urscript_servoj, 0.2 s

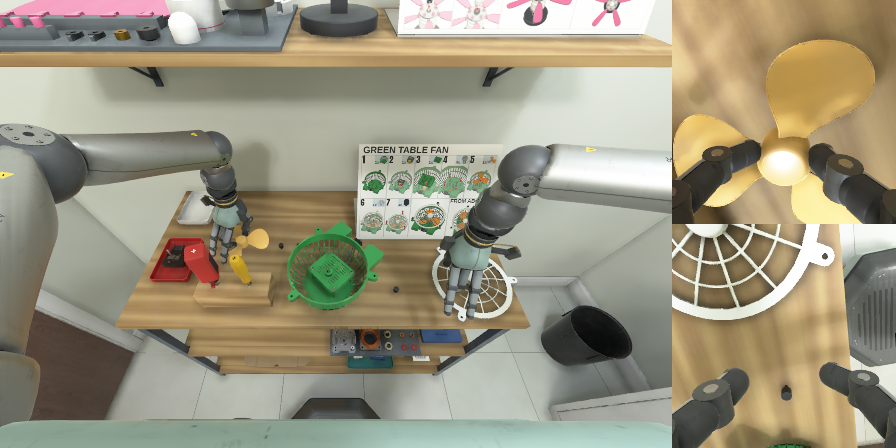R joints 106 56 -118 120 -71 1 -21, 442 -274 141, 0 3 -100, -99 12 0, 45, tips 0 -32 145, 23 103 129, 0 31 147, -23 100 131. L joints 94 28 -125 68 -65 16 -78, 607 298 61, -8 5 -100, 87 -48 -9, 29, tips 0 24 145, 23 -82 143, 0 -22 146, -23 -84 142. Torso joints 777. Base. Head 0 50. Camera 133 1 698, 64 0 -77, 0 -100 0
servoj([1.8500, 0.9712, -2.0681, 2.1015, -1.2333, 0.0146, -0.3585]) # right
rq_move(164) # right
set_thumb([0.000, -0.032, 0.145]) # right
set_index([0.023, 0.103, 0.129]) # right
set_middle([0.000, 0.031, 0.147]) # right
set_ring([-0.023, 0.100, 0.131]) # right
servoj([1.6456, 0.4964, -2.1880, 1.1828, -1.1402, 0.2869, -1.3630]) # left
rq_move(197) # left
set_thumb([0.000, 0.024, 0.145]) # left
set_index([0.023, -0.082, 0.143]) # left
set_middle([0.000, -0.022, 0.146]) # left
set_ring([-0.023, -0.084, 0.142]) # left
set_torso([0.777])
set_base([0.000, 0.000, 0.0000])
set_head([0.0010, 0.8736])

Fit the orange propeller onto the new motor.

servoj([1.8253, 1.0574, -2.1001, 1.9549, -1.1898, 0.0652, -0.7294]) # right
rq_move(154) # right
set_thumb([0.000, -0.035, 0.145]) # right
set_middle([0.000, 0.033, 0.147]) # right
set_ring([-0.023, 0.103, 0.128]) # right
servoj([1.6902, 0.4306, -2.1494, 1.1951, -1.2098, 0.3119, -1.3066]) # left
rq_move(227) # left
set_thumb([0.000, 0.013, 0.141]) # left
set_index([0.023, -0.079, 0.145]) # left
set_middle([0.000, -0.005, 0.140]) # left
set_ring([-0.023, -0.081, 0.144]) # left
set_base([0.000, 0.000, -0.0003])
